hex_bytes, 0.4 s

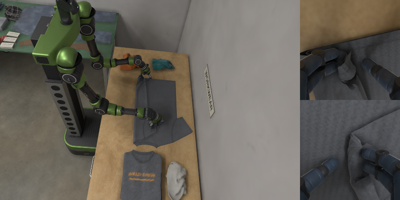R 214 1607 856, 8 100 0, -96 8 -28, 37, tips 0 -28 145, 12 27 146, -12 26 146. L 122 1607 1346, 8 100 -1, 94 -8 -34, 36, tips 0 27 146, 12 -26 147, -12 -26 146. Base. Camera 2432, 8 82 57, 99 -10 0

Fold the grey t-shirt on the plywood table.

8796B281A800800800B508008008008008008008008008008AD8C2814800800800B6F800800800800800800800800800800800800
